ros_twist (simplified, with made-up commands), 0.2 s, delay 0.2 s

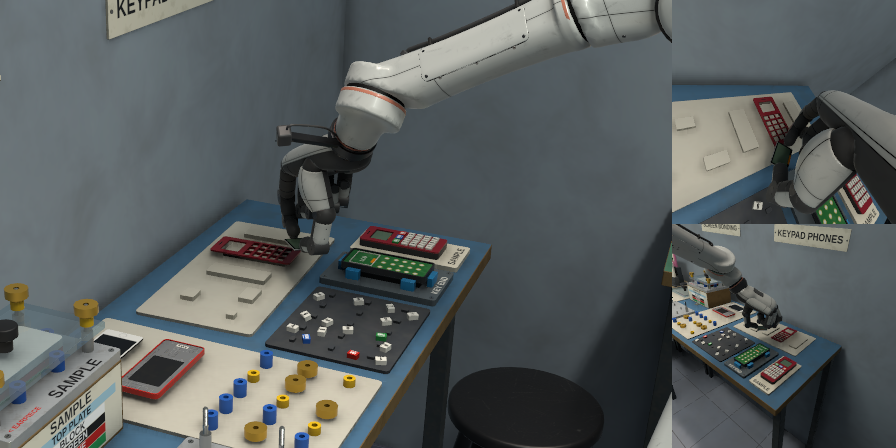R 720 -15 59, 5 6 -100, 75 -66 0, 18, tips 24 39 155, 24 94 156, 9 63 91, -15 60 82, -31 58 74. Base. Camera 42 1292 705, 40 -83 -38, -89 -45 5

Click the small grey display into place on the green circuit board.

twist: {linear: {x: -0.104, y: -0.096, z: -0.018}, angular: {x: 0.04, y: -0.06, z: -1.12}}
gripper: {position: 0.003}
thumb: {thumb_x: 0.000, thumb_y: 0.000, thumb_z: 0.000}
index: {index_x: 0.000, index_y: 0.000, index_z: 0.000}
middle: {middle_x: 0.000, middle_y: 0.000, middle_z: 0.000}
ring: {ring_x: 0.000, ring_y: 0.000, ring_z: 0.000}
little: {little_x: 0.000, little_y: 0.000, little_z: 0.000}
cmd_vel: {linear: {x: 0.000, y: 0.000}, angular: {z: 0.00}}
